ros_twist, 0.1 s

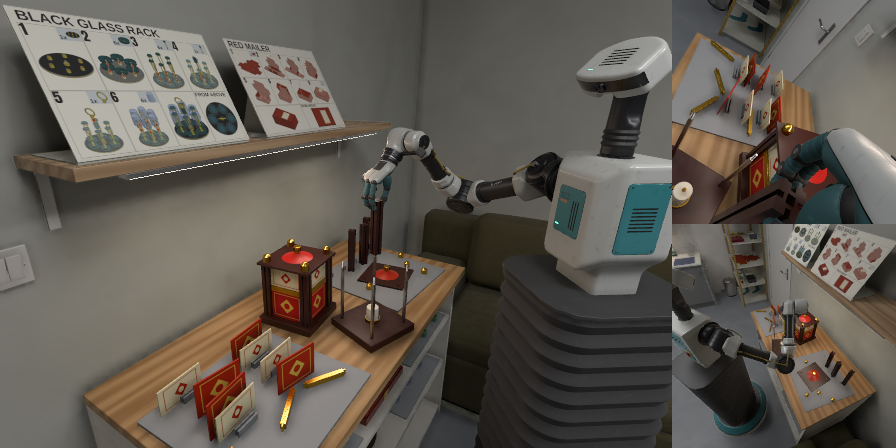R 451 -349 389, 2 1 -100, 83 56 2, 22, tips 16 30 123, 24 67 125, 6 67 125, -10 43 56, -22 42 51. Base. Camera 647 788 724, -5 -94 -33, -100 6 0

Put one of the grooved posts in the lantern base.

twist: {linear: {x: -0.004, y: 0.001, z: -0.109}, angular: {x: 0.00, y: 0.00, z: 0.00}}
gripper: {position: 0.007}
thumb: {thumb_x: 0.000, thumb_y: 0.000, thumb_z: 0.000}
index: {index_x: 0.000, index_y: 0.000, index_z: 0.000}
middle: {middle_x: 0.000, middle_y: 0.000, middle_z: 0.000}
ring: {ring_x: 0.000, ring_y: 0.000, ring_z: 0.000}
little: {little_x: 0.000, little_y: 0.000, little_z: 0.000}
cmd_vel: {linear: {x: 0.000, y: 0.000}, angular: {z: 0.00}}
